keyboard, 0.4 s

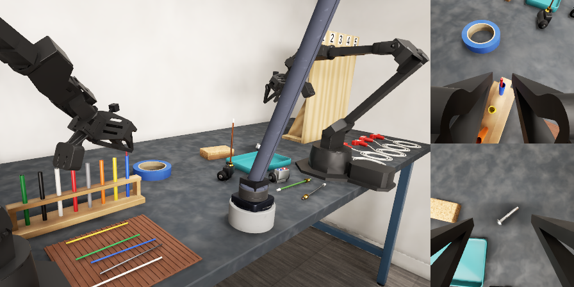R 220 139 1162, -40 84 37, 68 1 73, 66. L -195 206 670, 32 70 64, 90 0 -45, 22. Camera 1140, 1 26 96, 100 -5 0

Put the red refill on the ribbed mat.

L> w1 x22
